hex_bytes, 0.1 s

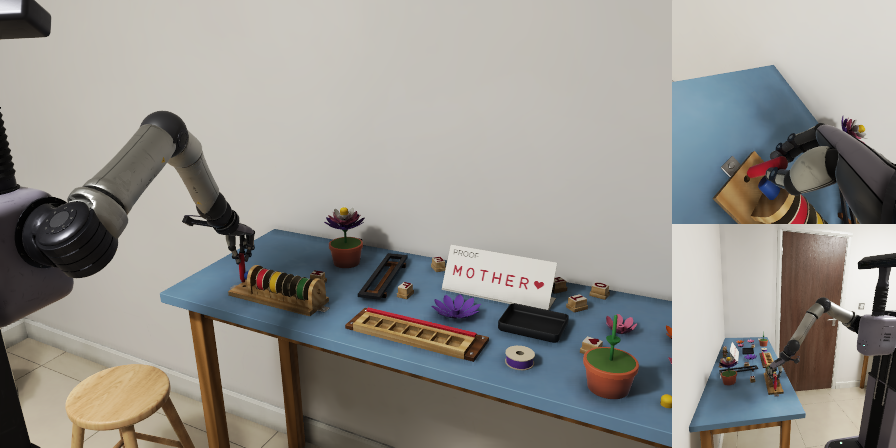R -274 652 1515, 0 100 0, 52 0 86, 8, tips 13 29 104, 21 49 106, 5 49 106, -9 37 47. Base. Camera 740, -2 35 94, 100 5 0

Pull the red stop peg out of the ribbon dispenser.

87488E7FC800800800FFF7FF7F080280281380780180D802800800800800800800
